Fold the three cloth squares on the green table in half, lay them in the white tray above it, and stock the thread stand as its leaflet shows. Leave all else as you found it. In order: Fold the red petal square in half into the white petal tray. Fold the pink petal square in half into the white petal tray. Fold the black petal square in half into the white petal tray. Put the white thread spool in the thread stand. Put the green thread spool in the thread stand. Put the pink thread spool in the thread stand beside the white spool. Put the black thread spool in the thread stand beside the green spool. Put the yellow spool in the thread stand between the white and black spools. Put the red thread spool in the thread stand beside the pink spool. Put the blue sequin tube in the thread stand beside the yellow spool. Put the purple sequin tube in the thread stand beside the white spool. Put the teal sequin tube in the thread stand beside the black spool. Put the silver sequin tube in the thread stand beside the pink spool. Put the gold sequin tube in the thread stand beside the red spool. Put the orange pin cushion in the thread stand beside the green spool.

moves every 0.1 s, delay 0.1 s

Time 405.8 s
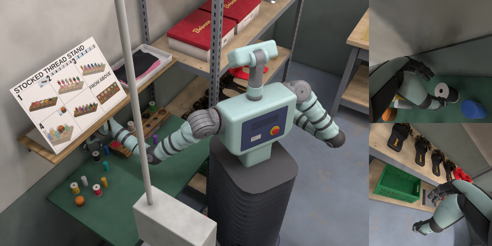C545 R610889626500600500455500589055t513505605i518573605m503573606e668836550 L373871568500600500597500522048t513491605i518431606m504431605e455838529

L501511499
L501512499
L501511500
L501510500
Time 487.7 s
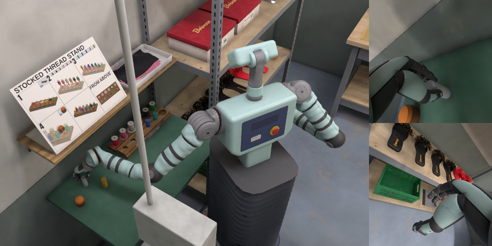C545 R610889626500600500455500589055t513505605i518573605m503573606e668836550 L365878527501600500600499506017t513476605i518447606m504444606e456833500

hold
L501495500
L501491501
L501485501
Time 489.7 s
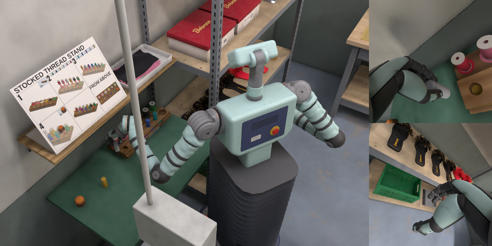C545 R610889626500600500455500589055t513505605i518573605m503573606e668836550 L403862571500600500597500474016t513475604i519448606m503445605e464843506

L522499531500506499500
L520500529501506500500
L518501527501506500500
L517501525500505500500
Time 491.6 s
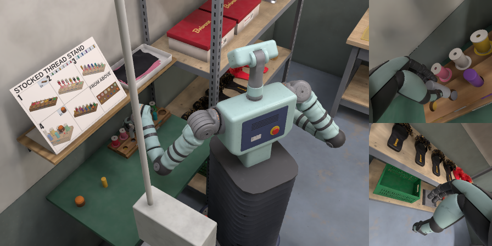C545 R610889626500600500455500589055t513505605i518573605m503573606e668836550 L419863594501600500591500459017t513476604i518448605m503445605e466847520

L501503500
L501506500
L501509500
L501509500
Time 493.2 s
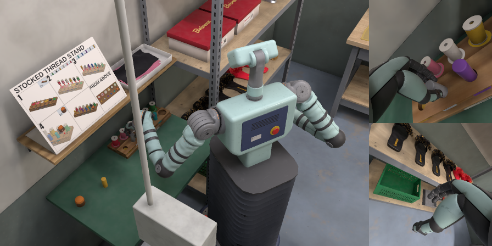C545 R610889626500600500455500589055t513505605i518573605m503573606e668836550 L420873594500600500591500459017t513476604i518448605m503445605e468848518

Lt500498500i500501500m500501500
Lt500501500i500499500m500499500
Lt500501500i500499500
Lt500502500i500498500m500498500
Lt500502500i500497500m500497500
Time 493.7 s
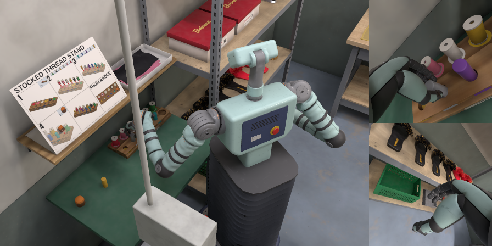C545 R610889626500600500455500589055t513505605i518573605m503573606e668836550 L419874594500600500591500459020t513477605i518446605m503443605e468848517

Lt500506500i500493500m500494500
Lt500507500i500492500m500494500
hold
hold
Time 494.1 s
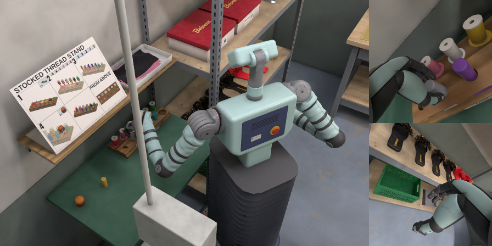C545 R610889626500600500455500589055t513505605i518573605m503573606e668836550 L419874594501600500591500459032t513483605i518439605m503438605e468848517

hold
Lm501500500
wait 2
L501495500
L501491500
L500484499
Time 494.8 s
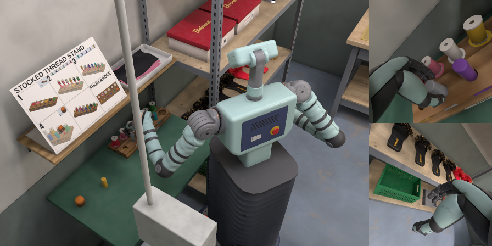C545 R610889626500600500455500589055t513505605i518573605m503573606e668836550 L420873594500600500591500459036t513485605i518437605m504436605e468848518

L499480498t500502500i499497500m500498500
L497481492500497500500
L494485484499494500500
L490490474499490500500
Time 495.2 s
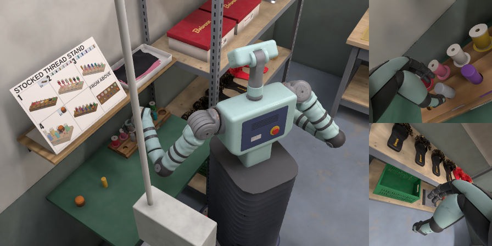C545 R610889626500600500455500589055t513505605i518573605m503573606e668836550 L419866593500600501592500461038t513486605i518435605m504435605e467848519

L487495467500488500500e503499484
L486497463500487500500e504499482
L485498462500486500500e505500484
L485498462499485500500e505500486
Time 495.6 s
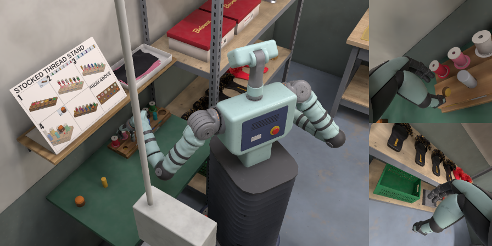C545 R610889626500600500455500589055t513505605i518573605m503573606e668836550 L413864579501600500597499477040t513487605i517434605m504434605e468847513

L485498462499486500500
L485499463499487500500
L486500464500487501500
L486501464500488501500
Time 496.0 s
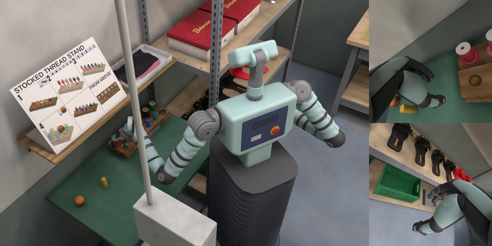C545 R610889626500600500455500589055t513505605i518573605m503573606e668836550 L406864563501600500600499498040t513487605i517434605m504434605e470847507

L486502465499490500500
L487503465499491500500
L487503465499491500500
L486503466500491501500e500494485
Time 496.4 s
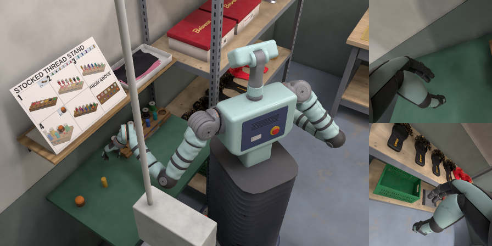C545 R610889626500600500455500589055t513505605i518573605m503573606e668836550 L399865547501600500599499514040t513487605i517434605m504434605e472846500

L486503466500491501500e500493485
L487503467499491500500e500494488
L489502470499492500500
L492501477500494500500
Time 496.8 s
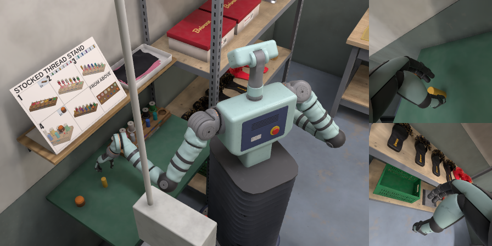C545 R610889626500600500455500589055t513505605i518573605m503573606e668836550 L393867532501600500596499528040t513487605i517434605m504434605e472843494

L495500486500496501500
L498499494
L500499499
hold
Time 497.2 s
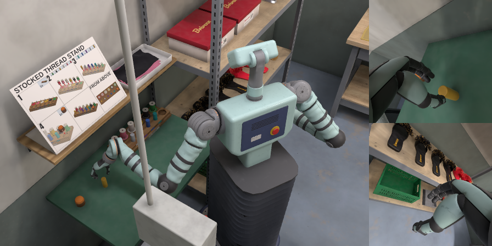C545 R610889626500600500455500589055t513505605i518573605m503573606e668836550 L390868525500600500594500534040t513487605i517434605m504434605e472842492

hold
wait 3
L501498502
hold
hold
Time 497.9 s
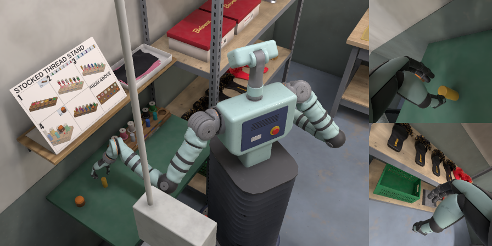C545 R610889626500600500455500589055t513505605i518573605m503573606e668836550 L390868525500600500594500534040t513487605i517434605m504434605e472843492

hold
L500500500
L500503500
L500506500
L500509500
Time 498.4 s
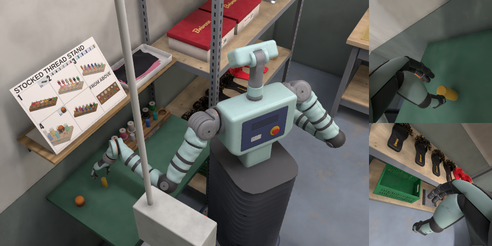C545 R610889626500600500455500589055t513505605i518573605m503573606e668836550 L390869525500600500594500534040t513487605i517434605m504434605e472843492

L501511500
L501512500
L500512500
L500511500
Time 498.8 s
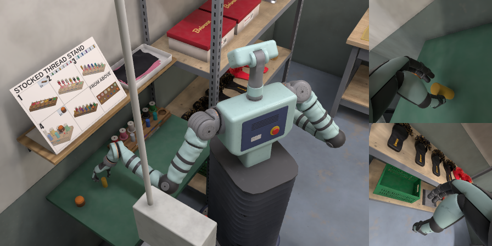C545 R610889626500600500455500589055t513505605i518573605m503573606e668836550 L390875525500600500594500534040t513487605i517434605m504434605e473843492

L501507500
L501503500
hold
hold
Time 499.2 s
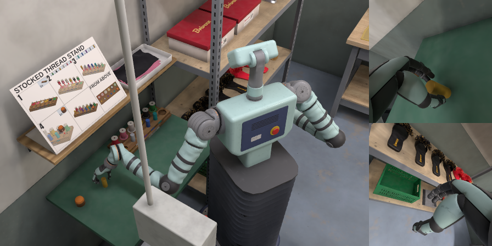C545 R610889626500600500455500589055t513505605i518573605m503573606e668836550 L390878525500600500594500534040t513487605i517434605m504434605e474844492

L500499501
hold
Lt500496500i500503500m500503500
L501498500t500494500i500505500m500505500
hold
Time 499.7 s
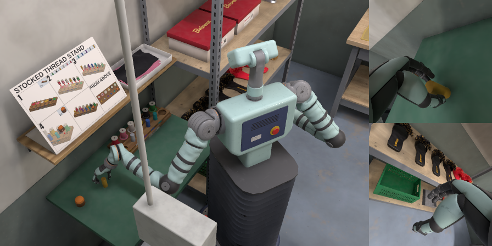C545 R610889626500600500455500589055t513505605i518573605m503573606e668836550 L390878525500600500594500534037t513485605i517436605m504436605e474844492

Lt500495500i500505500m500505500
Lt500496500i500505500m500505500
Lt500496500i500505500m500505500
Lt500496500i500505500m500505500
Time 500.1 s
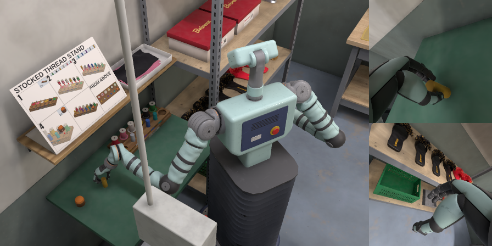C545 R610889626500600500455500589055t513505605i518573605m503573606e668836550 L390878525500600500594500534025t513479605i517442605m504442605e474844492

Lt500495500i500505500m500505500
Lt499500500i500505500m499500500
Lt500501500i500505500
Lt500495499i500502499m500502499
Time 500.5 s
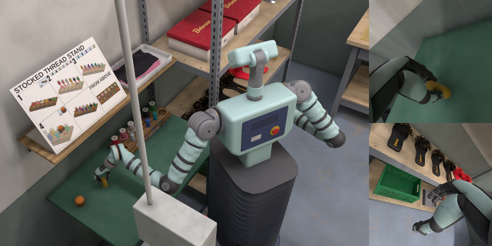C545 R610889626500600500455500589055t513505605i518573605m503573606e668836550 L390878525500600500594500534020t513478605i517447606m503445606e474844492

Lt501489498i500503499m500504499
Lt501490498i500502499
Lt500493498m500502499
Lt500493498i500504499m501503499
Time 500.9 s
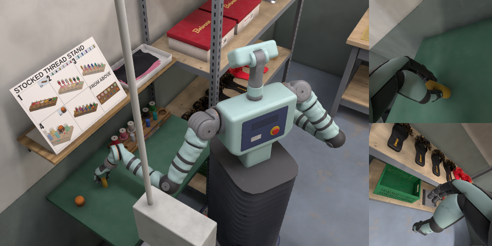C545 R610889626500600500455500589055t513505605i518573605m503573606e668836550 L390878525500600500594500534017t513476605i517447606m503445605e474844492

Lt500492498i500505498m501504499
hold
hold
L500495500i500504499
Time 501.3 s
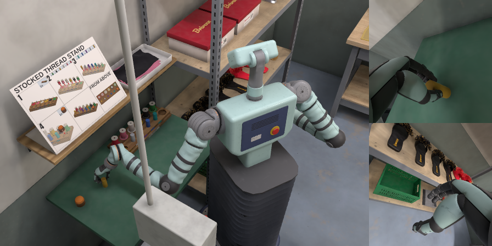C545 R610889626500600500455500589055t513505605i518573605m503573606e668836550 L390878525500600500594500534017t513476605i518447605m504445605e474844492

L500491501
L501485502
L502480504500501500500
L505479513500504500500t501492498
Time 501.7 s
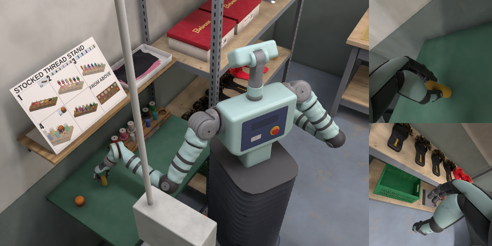C545 R610889626500600500455500589055t513505605i518573605m503573606e668836550 L390874526500600500594500534017t513476605i518447605m504445606e473844493

L508481523500507500500e494499505
L511484531500509500500
L513486537500511499500
L514487541500512499500
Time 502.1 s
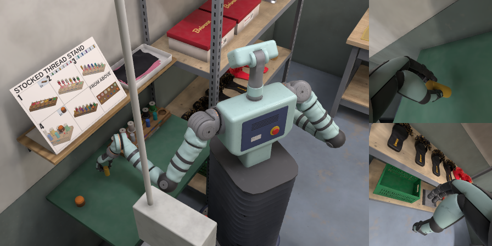C545 R610889626500600500455500589055t513505605i518573605m503573606e668836550 L394867536500600500597500523017t513476605i518447605m504445606e472844495

L513488540500512500500t501491497
L513491539500511500500m500505498
L513494537500511500500i499505498
L513497535500511500500t500490498i499506498
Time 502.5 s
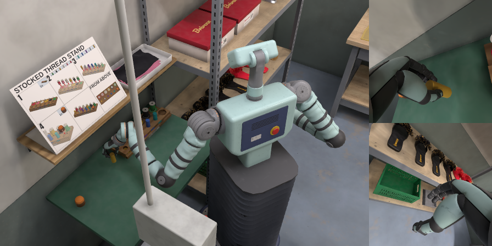C545 R610889626500600500455500589055t513505605i518573605m503573606e668836550 L400863554500600500600500506017t514476604i518447605m504445605e469845502

L512498534501511500500e494500511
L512499534501511500500t500489497e494499511
L512500533500511500500e495500513
L511499532500510499500e495500514
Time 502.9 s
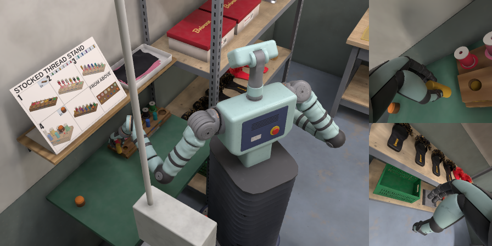C545 R610889626500600500455500589055t513505605i518573605m503573606e668836550 L406863569500600500599500489017t514476604i517447605m504445605e467846508

L510499529501509499500
L508499521501507500500
L505499513501505500500
L503498506
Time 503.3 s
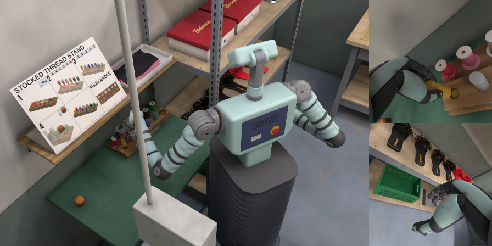C545 R610889626500600500455500589055t513505605i518573605m503573606e668836550 L410863580500600500597500477017t514476604i517447605m503445605e466846513

hold
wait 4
L500499499
hold
hold
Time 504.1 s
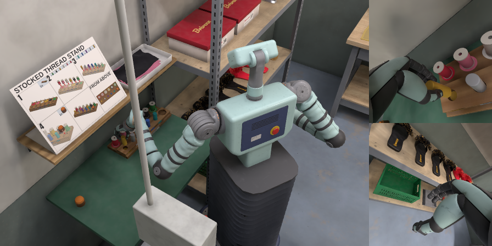C545 R610889626500600500455500589055t513505605i518573605m503573606e668836550 L410863581501600500597499475017t514476604i517447605m503445605e466846514

hold
L500500499
L500503499
L501506499
L501508499
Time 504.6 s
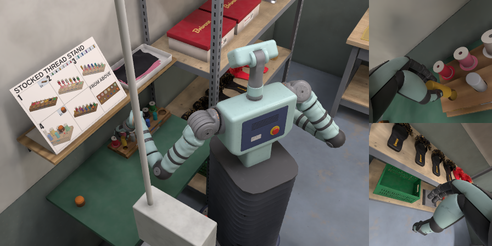C545 R610889626500600500455500589055t513505605i518573605m503573606e668836550 L410864580501600500597499476017t514476604i517447605m503445605e466846513

L501509499
L500508500
L500506500t499490498m500506498
L501506500
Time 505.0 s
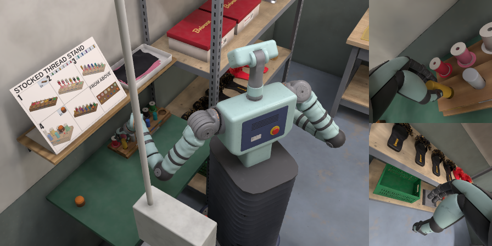C545 R610889626500600500455500589055t513505605i518573605m503573606e668836550 L410868580501600500597499476017t514476604i517447605m503445605e467847512

L501506500
L500505499
L500505499
L501504500
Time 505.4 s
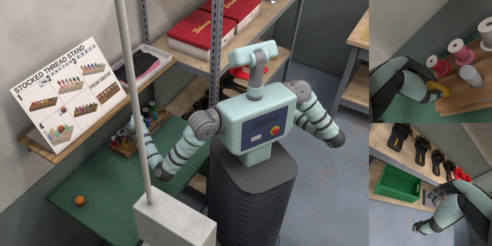C545 R610889626500600500455500589055t513505605i518573605m503573606e668836550 L410872580501600500597499476017t513476605i517448605m503446605e468847511

L501503500
L500501500
L500500500
hold
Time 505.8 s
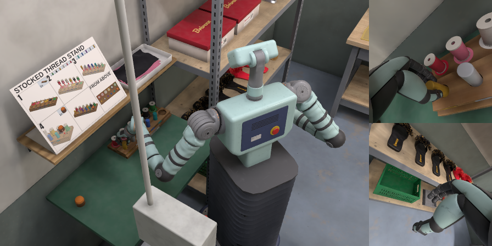C545 R610889626500600500455500589055t513505605i518573605m503573606e668836550 L410873580501600500597499475017t513476605i517448605m503446605e468847511

hold
Lt500494499i500502500m500503499
Lt500501500i500501500m500501500
Li500499500m500499500
Lt500501500i500498500m500498500
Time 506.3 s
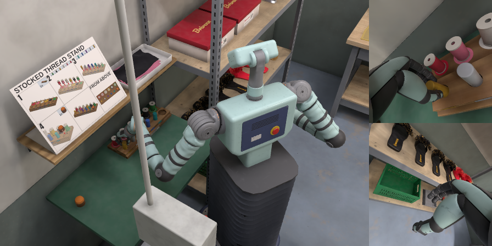C545 R610889626500600500455500589055t513505605i518573605m503573606e668836550 L410873580501600500597499475018t513478605i517447605m503446605e468847511

Lt500502500i500497500m500497500
Lt500503500i500497500m500497500
Lt500508500i500492500m500492500
Lt500506499
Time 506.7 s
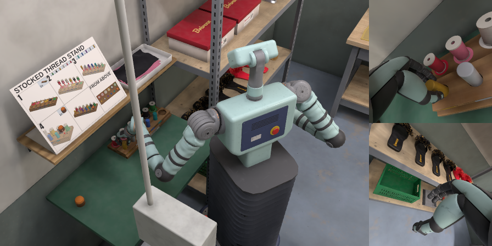C545 R610889626500600500455500589055t513505605i518573605m503573606e668836550 L410874580501600500597499476024t513480605i517444605m503442605e468847511

Li500494500m500495500
hold
hold
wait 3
L501495500
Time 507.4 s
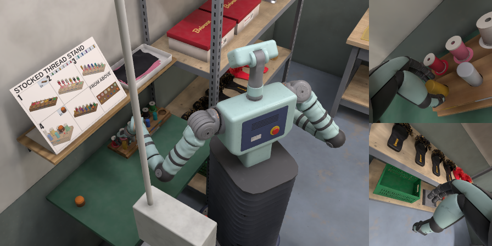C545 R610889626500600500455500589055t513505605i518573605m503573606e668836550 L410874580501600500597499475036t513485604i518437605m503436605e468847511

L501491500
L500486500
L499481498t500503500i500497500m501497500
L497481493500497500500t500508500i500491500m501492500
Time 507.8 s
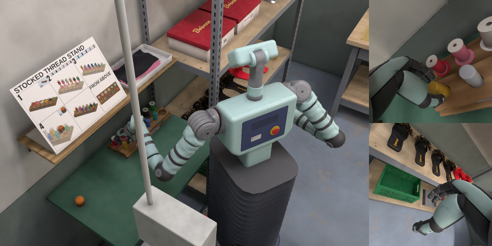C545 R610889626500600500455500589055t513505605i518573605m503573606e668836550 L410870580501600500597499475036t513485604i518437605m503436605e467847512

L493484485499494500500t500511500i500488500m500489500
L487490476499492500500
L483495468500489500500e498496486
L481498464500488500500
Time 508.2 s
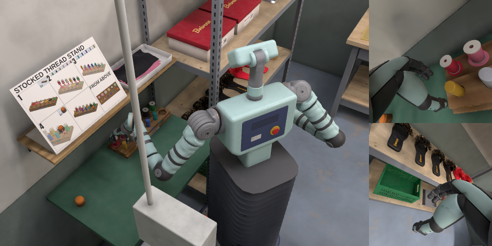C545 R610889626500600500455500589055t513505605i518573605m503573606e668836550 L406864574501600500599499483056t513494604i518426605m503426605e467846511

L480498463500487501500
L480498463499487501500
L480499463499487500500
L480500463500488500500
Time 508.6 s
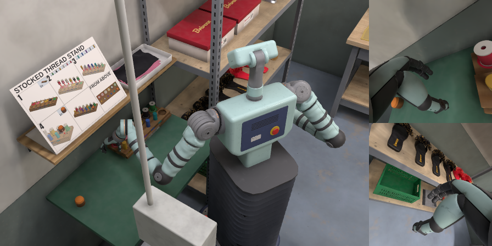C545 R610889626500600500455500589055t513505605i518573605m503573606e668836550 L397864558500600500600499502059t513496604i518424605m503425605e466844505

L481500463500489500500
L481501462499490500500
L481503462499490501500e497491486
L481503463500491501500
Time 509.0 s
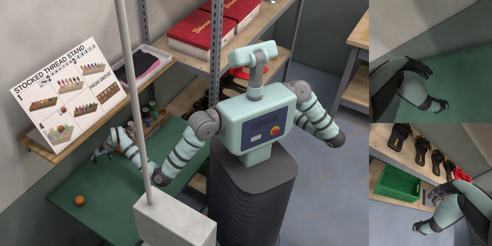C545 R610889626500600500455500589055t513505605i518573605m503573606e668836550 L387865541501600500598499519059t513496604i518424605m503425605e465842500

L481503463500492500500
L481503464499492500500
L481504464499491501500
L481503464499491501500
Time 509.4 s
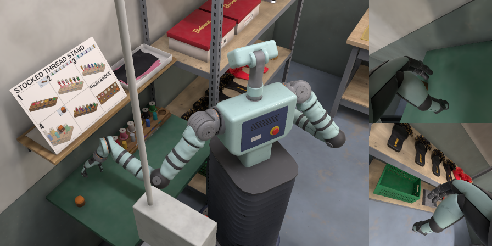C545 R610889626500600500455500589055t513505605i518573605m503573606e668836550 L378867525501600501595498532059t513496604i518424605m503425605e463838496

L482504465499492501500
L483505467500494501500
L485506471500495500500
L487506475499496500500
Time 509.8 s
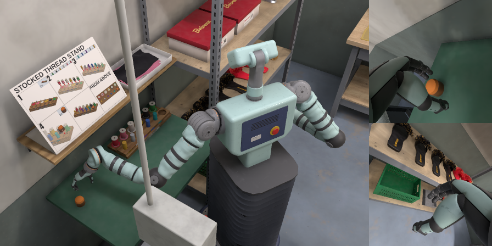C545 R610889626500600500455500589055t513505605i518573605m503573606e668836550 L370870510501600500590499543059t513496604i518424605m503425605e460834494

L489506479499497501500
L492505485500498501500
L495502491
L498500496
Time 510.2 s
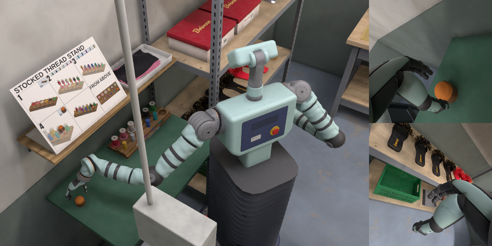C545 R610889626500600500455500589055t513505605i518573605m503573606e668836550 L364873500501600500588499548059t513496604i518424605m503425605e457830494

L501499499499499500500
hold
hold
hold
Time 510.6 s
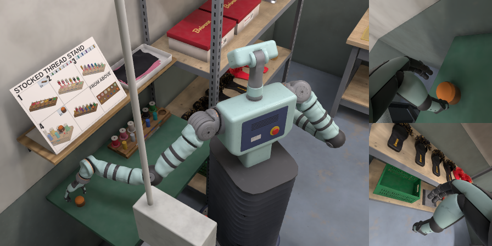C545 R610889626500600500455500589055t513505605i518573605m503573606e668836550 L363874499501600500587499548059t513496604i518424605m503425605e456830494

hold
L501498501
L501497502
hold
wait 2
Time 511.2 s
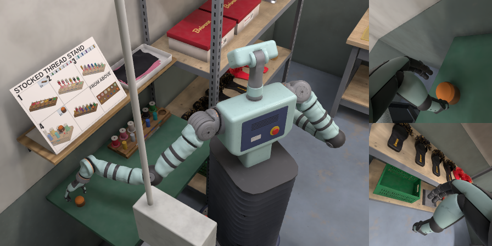C545 R610889626500600500455500589055t513505605i518573605m503573606e668836550 L363874499501600500587499548059t513496604i518424605m503425605e456830494

L501501501
L501504501
L501508501
L501512501
L501514501
